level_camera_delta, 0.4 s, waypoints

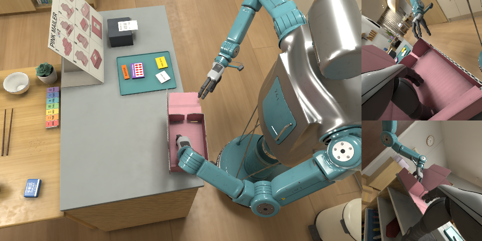R 159 1076 688, -33 82 -46, -46 -57 -68, 96, tips 19 -8 124, 21 105 125, 4 106 125. L 44 1068 392, -12 99 -3, 14 -1 -99, 70, tips 15 -5 124, 21 -89 126, 4 -89 125. Base. Camera 1907, 3 89 45, 100 -4 0

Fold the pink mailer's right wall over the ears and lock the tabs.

R523565529471511521500t496496499i500501500m500500500 L500513499495499499503t500499500i500493499m500500500 B500500500
